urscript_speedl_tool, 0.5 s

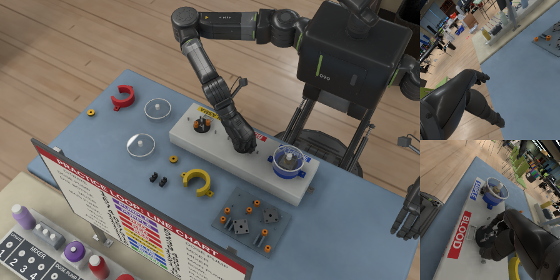R 110 1126 796, 3 100 2, 70 -1 -72, 38, tips 15 10 124, 15 81 126, 7 44 66, -10 42 58, -21 41 53. L 517 1020 493, 0 100 0, 53 0 85, 96, tips 15 12 123, 21 -106 124, 4 -106 125, -13 -107 122, -28 -104 102. Base. Camera 1200, 0 81 59, 100 0 0

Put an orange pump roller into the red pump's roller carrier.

speedl(in_tool([0.002, 0.001, -0.018, 0.00, 0.00, 0.00]), a=5) # right
rq_move(141) # right
set_thumb([0.000, -0.005, 0.000]) # right
set_index([0.000, 0.008, 0.000]) # right
set_middle([0.000, -0.001, 0.014]) # right
set_ring([0.003, -0.007, 0.009]) # right
set_little([-0.001, -0.001, 0.007]) # right
speedl(in_tool([0.000, 0.000, 0.000, 0.00, 0.00, 0.00]), a=5) # left
rq_move(0) # left
set_thumb([0.000, 0.000, 0.000]) # left
set_index([0.000, 0.000, 0.000]) # left
set_middle([0.000, 0.000, 0.000]) # left
set_ring([0.000, 0.000, 0.000]) # left
set_little([0.000, 0.000, 0.000]) # left
set_base([0.000, 0.000, 0.000])
